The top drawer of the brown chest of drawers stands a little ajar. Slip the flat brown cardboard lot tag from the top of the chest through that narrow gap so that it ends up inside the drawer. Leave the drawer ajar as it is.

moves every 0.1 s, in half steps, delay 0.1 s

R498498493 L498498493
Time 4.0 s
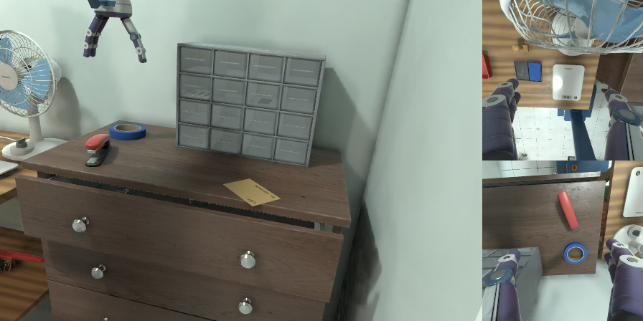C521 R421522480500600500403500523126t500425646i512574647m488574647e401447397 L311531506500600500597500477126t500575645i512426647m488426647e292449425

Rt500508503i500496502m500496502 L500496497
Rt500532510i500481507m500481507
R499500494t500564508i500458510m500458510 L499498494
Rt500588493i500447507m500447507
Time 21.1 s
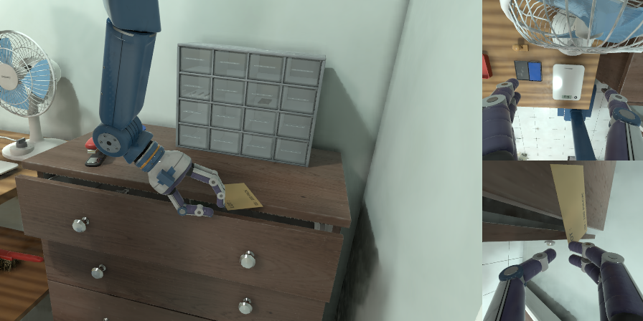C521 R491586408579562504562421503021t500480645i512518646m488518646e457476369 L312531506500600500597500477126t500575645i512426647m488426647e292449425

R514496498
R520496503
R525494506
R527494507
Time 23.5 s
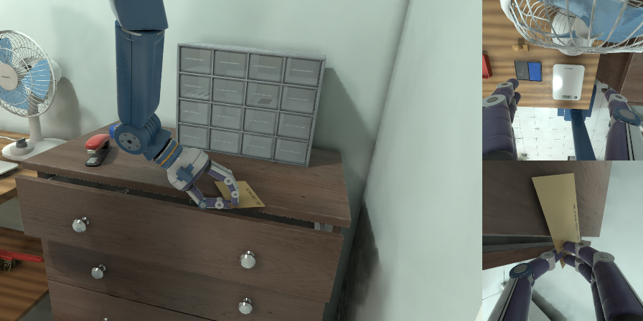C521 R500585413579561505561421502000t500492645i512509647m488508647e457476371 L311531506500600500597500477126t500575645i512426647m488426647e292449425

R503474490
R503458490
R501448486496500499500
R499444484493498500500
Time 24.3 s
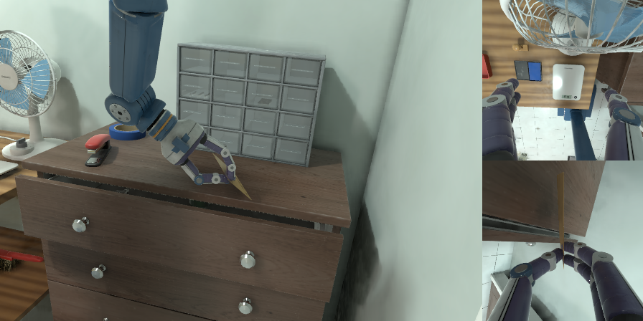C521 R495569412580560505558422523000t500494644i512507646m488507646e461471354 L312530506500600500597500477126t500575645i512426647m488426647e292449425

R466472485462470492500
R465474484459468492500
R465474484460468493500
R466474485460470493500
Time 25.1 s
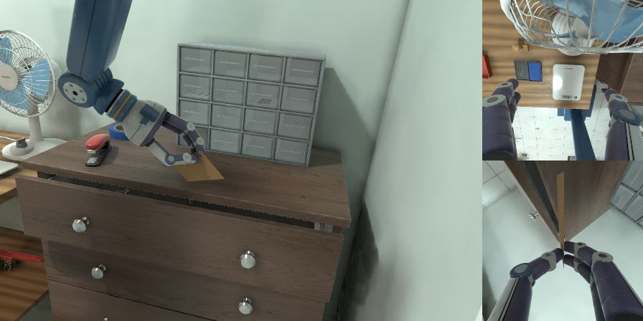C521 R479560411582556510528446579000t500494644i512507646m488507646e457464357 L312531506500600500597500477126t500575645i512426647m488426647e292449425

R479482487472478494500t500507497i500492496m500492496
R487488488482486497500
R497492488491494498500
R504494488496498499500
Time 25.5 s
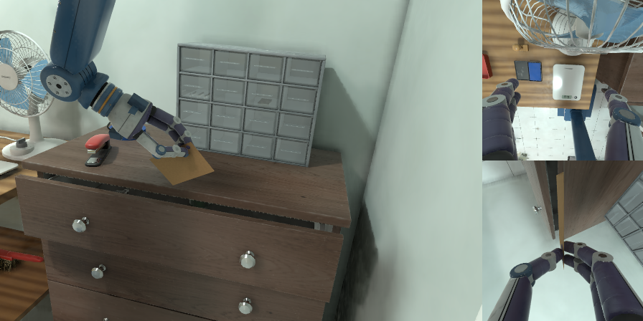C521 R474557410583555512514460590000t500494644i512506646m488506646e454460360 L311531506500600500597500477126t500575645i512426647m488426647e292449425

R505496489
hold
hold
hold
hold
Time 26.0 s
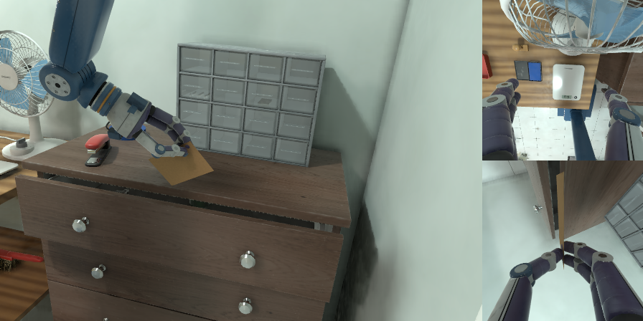C521 R474557410583555512514460591000t500494644i512506646m488506646e453459360 L312531506500600500597500477126t500575645i512426647m488426647e292449425

R506498492
hold
hold
hold
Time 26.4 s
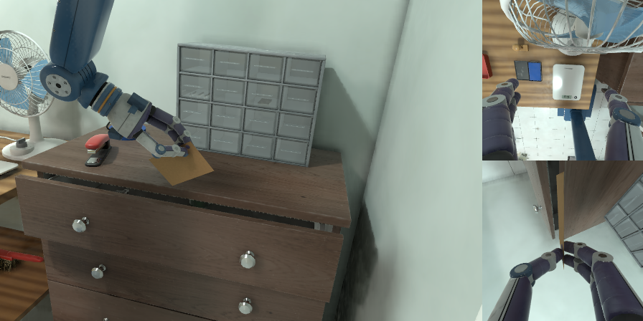C521 R474557411583555512514460591000t500494644i512506646m488506646e453459361 L312531506500600500597500477126t500575645i512426647m488426647e292449425

R504502491
R506506492500500503500
R506514495500498503500
R507522498502498504500
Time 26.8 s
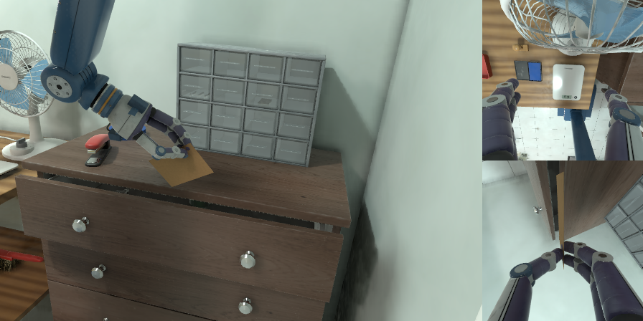C521 R474559411582556512514460591000t500494644i512506646m488506646e453459362 L311531506500600500597500477126t500575645i512426647m488426647e292449425

R507528500502498504500
R508532503501498506500t500506498
R506534502502498507500
R506534502504498505500
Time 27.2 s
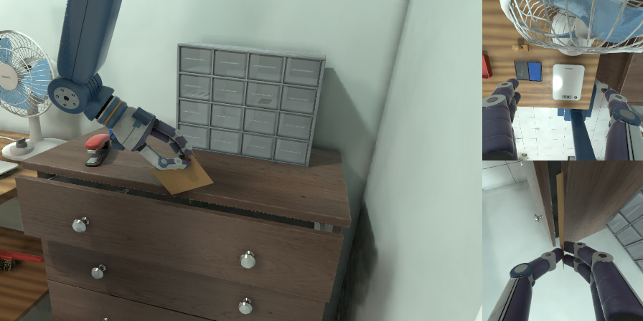C521 R475566413580559514514460590000t500493644i512506646m488506646e452461366 L312531506500600500597500477126t500575645i512426647m488426647e292449425

R506536502506496505500
R508538503509496504500
R506542502512496504500
R505542504514496505500
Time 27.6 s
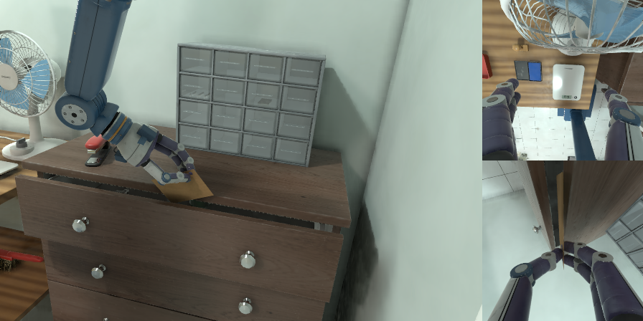C521 R476575416577560520513454588000t500493645i512506646m488506646e452467373 L312530506500600500597500477126t500575645i512426647m488426647e292449425

R505540504512496504500
R504534501510498503500
R504524498509498502500
R504512495506498502500
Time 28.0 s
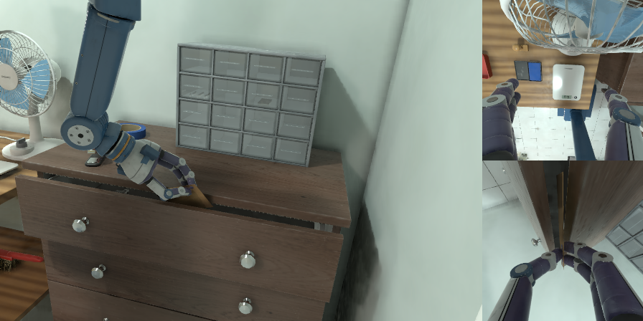C521 R476583418575560526513447584000t500493645i512506646m488506646e451472377 L312531506500600500597500477126t500575645i512426647m488426647e292449425

R504504495
hold
hold
R503496492
Rt500505498i500494497m500494497
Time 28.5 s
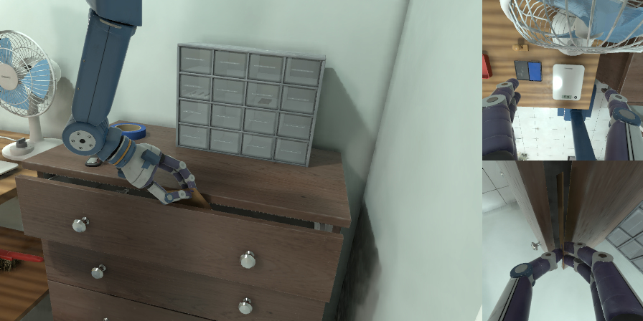C521 R476584418575560528513446583000t500493645i512506646m488506646e452473378 L312530506500600500597500477126t500575645i512426647m488426647e292449425

Rt500502499i500498499m500498499
Rt500499500i500501500m500501500
Rt500497500i500503500m500503500
Rt500495500i500505500m500505500
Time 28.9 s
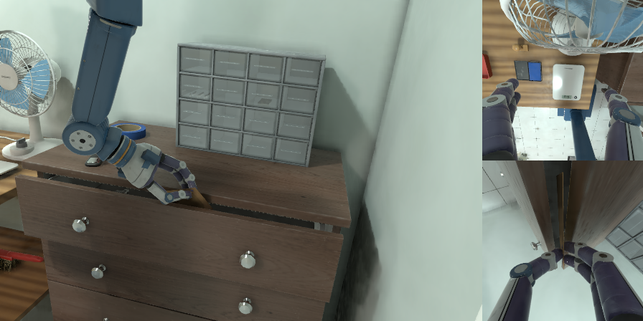C521 R476584418575560528513446583000t500493645i512507646m488507646e452473377 L312530506500600500597500477126t500575645i512426647m488426647e292449425

Rt500492500i500507500m500507500
hold
hold
hold
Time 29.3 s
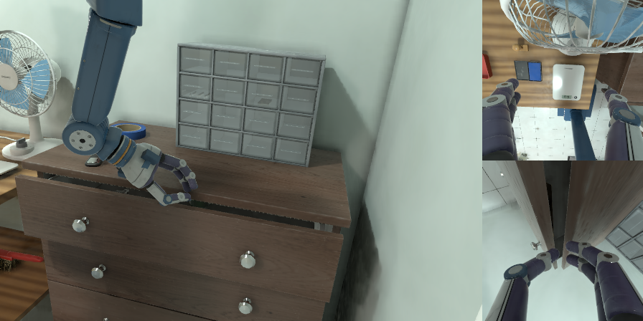C521 R476584418575560528513446583012t500485645i512514646m488514646e452473377 L312531506500600500597500477126t500575645i512426647m488426647e292449425

R503492490t500500501
R502484487t500500501
R505472486497502498500
R507462490492502497500t500493500i500506500m500506500
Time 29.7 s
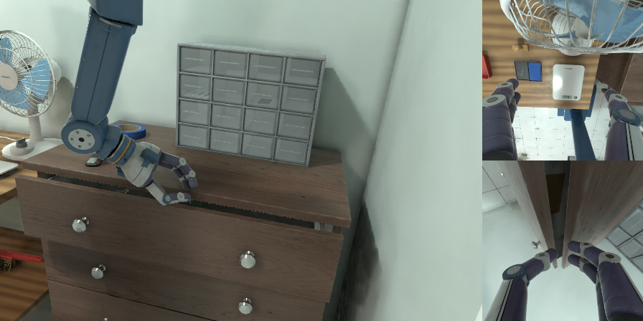C521 R476582417575560527513446583014t500484646i512515646m488515646e453472374 L312531506500600500597500477126t500575645i512426647m488426647e292449425

R512450504485502497500t500482500i500518500m500518500
R519442519478504496500t500478500i500522500m500522500
R523444527476504495500
R523452529478504496500i500509500
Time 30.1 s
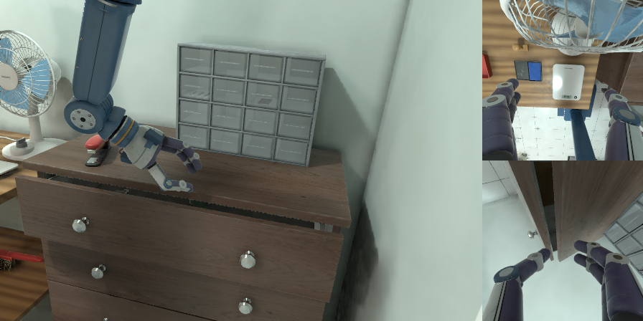C521 R478574419577561520513454588043t500469646i512529647m488529647e451465373 L312530506500600500597500477126t500575645i512426647m488426647e292449425

R517466520482504497500
R512478511488502499500
R507488500494502498500
hold
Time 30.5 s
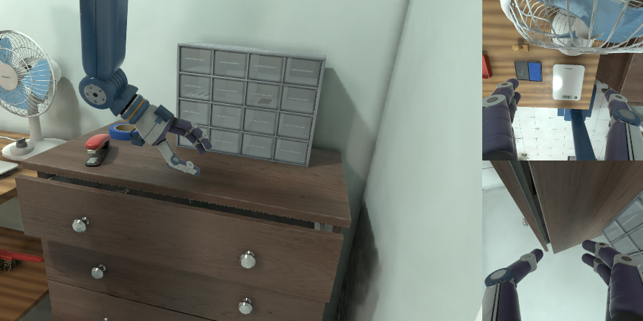C521 R481566425578561511514466593059t500461646i512538647m488538646e443458378 L311531506500600500597500477126t500575645i512426647m488426647e292449425

hold
hold
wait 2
R503498490
R504498488
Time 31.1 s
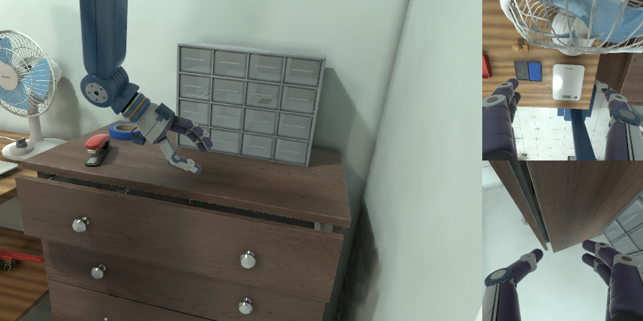C521 R481566426579561510514466593060t500461646i512538647m488538646e443458378 L312530506500600500597500477126t500575645i512426647m488426647e292449425

hold
hold
hold
hold
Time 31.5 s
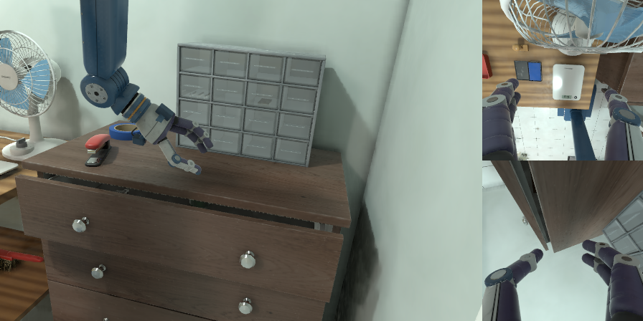C521 R482566425579561510515466593060t500461646i512538647m488538646e443458378 L312530506500600500597500477126t500575645i512426647m488426647e292449425

hold
hold
hold
hold
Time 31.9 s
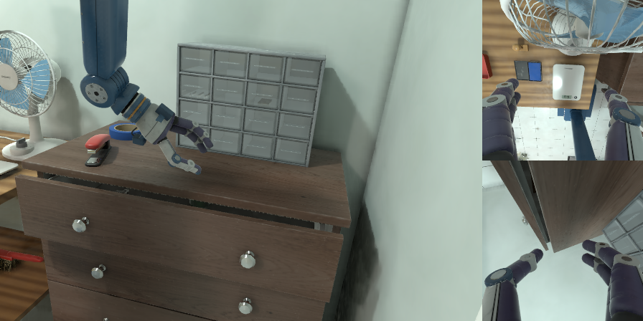C521 R482566425579561510515466593060t500461646i512538647m488538646e443458378 L312531506500600500597500477126t500575645i512426647m488426647e292449425

hold
hold
hold
hold
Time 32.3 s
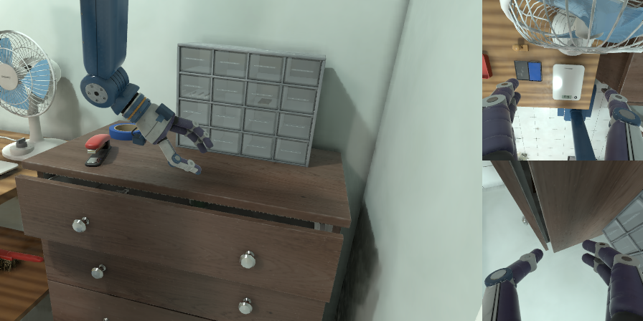C521 R482566425579561510514466593060t500461646i512538647m488538646e443458378 L312531506500600500597500477126t500575645i512426647m488426647e292449425

done
